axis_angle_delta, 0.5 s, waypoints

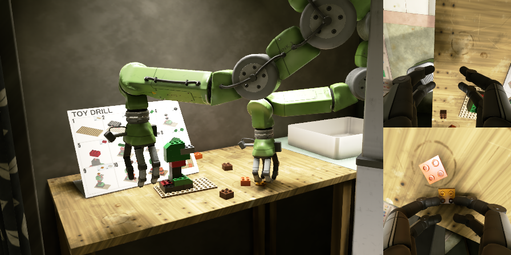R 258 -101 14, -6 -1 -100, 17 -99 0, 21, tips 18 -19 130, 18 18 131, -18 18 131, -18 -18 131. L 421 300 121, 0 0 -100, 94 -35 0, 48, tips 18 31 146, 18 -32 147, -18 -32 147, -18 32 146. Base. Camera -233 901 427, 61 -77 -20, -79 -62 -4

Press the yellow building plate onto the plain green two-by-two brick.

right position: 0.0 -0.1 -0.5; gripper: 2.1; thumb: 0.0 0.0 0.0; index: 0.0 0.0 0.0; middle: 0.0 0.0 0.0; ring: 0.0 0.0 0.0
left position: 0.0 0.0 0.0; gripper: 4.8; thumb: 0.0 0.0 0.0; index: 0.0 0.0 0.0; middle: 0.0 0.1 0.0; ring: 0.0 0.0 0.0
base: 0.0 0.0 0.0
